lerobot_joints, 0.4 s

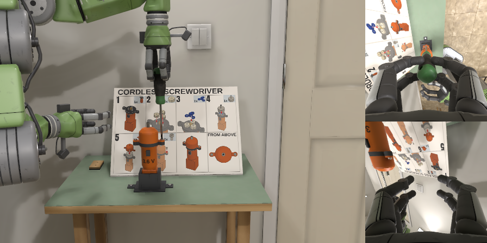R joints -57 -18 -8 117 76 67 159, 448 -22 204, 100 0 -6, 0 100 0, 47, tips 18 -32 147, 18 32 147, -18 32 147, -18 -32 147. L joints -38 45 49 13 130 136 -163, 541 -171 312, 0 -1 -100, -87 -49 1, 10, tips 19 15 131, 18 -11 132, -18 -11 131, -18 10 133. Torso joints 755. Base. Camera -253 -808 418, 80 56 -21, 57 -82 -1
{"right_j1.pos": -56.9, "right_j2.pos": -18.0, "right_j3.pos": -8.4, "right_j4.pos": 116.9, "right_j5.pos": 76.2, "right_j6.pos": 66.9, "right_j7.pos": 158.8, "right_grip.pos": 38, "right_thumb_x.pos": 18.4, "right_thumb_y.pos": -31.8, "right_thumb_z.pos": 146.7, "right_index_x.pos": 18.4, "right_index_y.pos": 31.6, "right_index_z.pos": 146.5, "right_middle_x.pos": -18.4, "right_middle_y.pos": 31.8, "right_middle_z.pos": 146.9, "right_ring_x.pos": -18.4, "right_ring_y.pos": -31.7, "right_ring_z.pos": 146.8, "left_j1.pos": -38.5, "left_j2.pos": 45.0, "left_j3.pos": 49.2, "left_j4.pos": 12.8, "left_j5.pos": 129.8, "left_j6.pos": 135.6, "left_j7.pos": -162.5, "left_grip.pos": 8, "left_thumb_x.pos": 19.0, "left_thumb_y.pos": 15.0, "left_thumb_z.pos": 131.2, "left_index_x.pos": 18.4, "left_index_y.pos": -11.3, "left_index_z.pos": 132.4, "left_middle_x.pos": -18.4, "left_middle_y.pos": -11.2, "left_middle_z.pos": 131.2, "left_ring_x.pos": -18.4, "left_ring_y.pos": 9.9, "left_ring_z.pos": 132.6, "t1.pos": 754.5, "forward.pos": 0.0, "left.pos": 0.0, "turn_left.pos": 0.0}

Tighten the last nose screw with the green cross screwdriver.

{"right_j1.pos": -57.1, "right_j2.pos": -18.0, "right_j3.pos": -8.4, "right_j4.pos": 116.9, "right_j5.pos": 76.1, "right_j6.pos": 67.1, "right_j7.pos": 158.8, "right_grip.pos": 38, "right_thumb_x.pos": 18.4, "right_thumb_y.pos": -31.9, "right_thumb_z.pos": 146.7, "right_index_x.pos": 18.4, "right_index_y.pos": 31.4, "right_index_z.pos": 146.5, "right_middle_x.pos": -18.4, "right_middle_y.pos": 32.0, "right_middle_z.pos": 146.9, "right_ring_x.pos": -18.4, "right_ring_y.pos": -31.3, "right_ring_z.pos": 146.8, "left_j1.pos": -38.6, "left_j2.pos": 48.0, "left_j3.pos": 50.3, "left_j4.pos": 10.2, "left_j5.pos": 127.2, "left_j6.pos": 138.7, "left_j7.pos": -162.2, "left_grip.pos": 0, "left_thumb_x.pos": 18.2, "left_thumb_y.pos": -0.3, "left_thumb_z.pos": 120.0, "left_index_x.pos": 19.4, "left_index_y.pos": 12.0, "left_index_z.pos": 114.9, "left_middle_x.pos": -17.4, "left_middle_y.pos": 7.9, "left_middle_z.pos": 117.2, "left_ring_x.pos": -17.4, "left_ring_y.pos": -10.5, "left_ring_z.pos": 118.1, "t1.pos": 754.8, "forward.pos": 0.0, "left.pos": 0.0, "turn_left.pos": 0.0}
